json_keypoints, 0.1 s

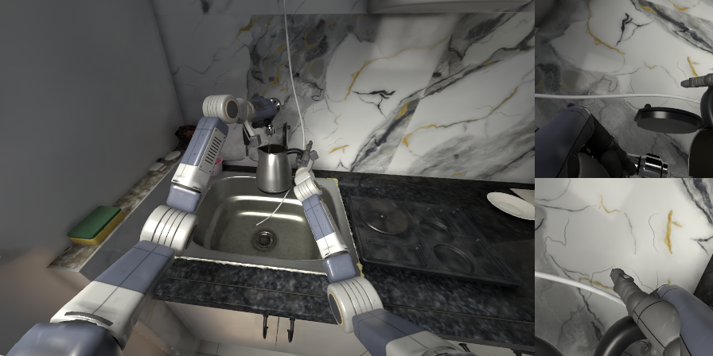R 807 -82 1012, 81 59 2, 58 -80 -14, 0, tips 66 95 80, 21 43 71, 4 41 61, -12 41 58, -29 46 64. L 769 25 1145, 70 -1 -71, -41 81 -42, 0, tips 21 -44 80, 17 -47 124, 6 -44 74, -10 -40 66, -22 -39 60. Base. Camera 124 3 1399, 79 2 -61, 3 -100 0
{"right": {"points": [709.5, -152.1, 1009.9, 800.7, -73.6, 1013.6, 812.4, -89.6, 1010.8], "thumb": [66.3, 94.8, 79.6], "index": [21.4, 43.0, 71.3], "middle": [4.3, 40.8, 60.9], "ring": [-12.1, 41.1, 57.7], "little": [-29.0, 46.1, 63.8]}, "left": {"points": [684.3, 26.3, 1230.7, 764.6, 33.3, 1141.2, 772.9, 17.1, 1149.6], "thumb": [20.6, -44.3, 80.1], "index": [17.4, -46.8, 124.2], "middle": [5.8, -43.6, 74.4], "ring": [-10.3, -40.5, 66.4], "little": [-22.2, -38.7, 59.7]}, "base": [0.0, 0.0, 0.000]}

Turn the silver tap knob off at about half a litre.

{"right": {"points": [709.1, -151.6, 1011.8, 800.5, -73.3, 1016.2, 812.1, -89.2, 1012.9], "thumb": [64.0, 95.5, 80.2], "index": [22.3, 45.4, 65.8], "middle": [5.2, 43.7, 57.1], "ring": [-12.1, 42.4, 55.1], "little": [-28.9, 45.9, 63.2]}, "left": {"points": [670.8, 33.3, 1214.1, 762.9, 34.7, 1136.5, 768.9, 18.0, 1145.8], "thumb": [21.1, -44.2, 80.3], "index": [17.1, -47.3, 124.6], "middle": [5.8, -43.6, 74.3], "ring": [-10.3, -40.4, 66.7], "little": [-22.1, -38.6, 59.6]}, "base": [0.2, 0.1, 0.000]}
